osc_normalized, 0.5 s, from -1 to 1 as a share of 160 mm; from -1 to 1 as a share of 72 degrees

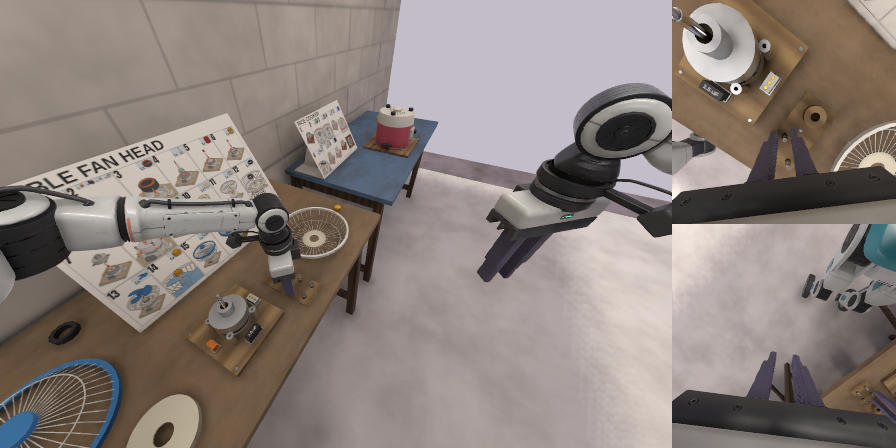R 380 -300 229, 0 0 -100, -17 98 0, 28. L 485 112 31, 0 0 -100, 97 25 0, 22. Base. Camera 153 -3 567, 73 -3 -68, -4 -100 0

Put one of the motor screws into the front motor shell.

[0.000, 0.000, 0.000, 0.000, 0.000, 0.000, 0.56, 0.000, 0.013, 0.100, 0.000, 0.000, 0.000, 0.99, 0.000, 0.000, 0.000]
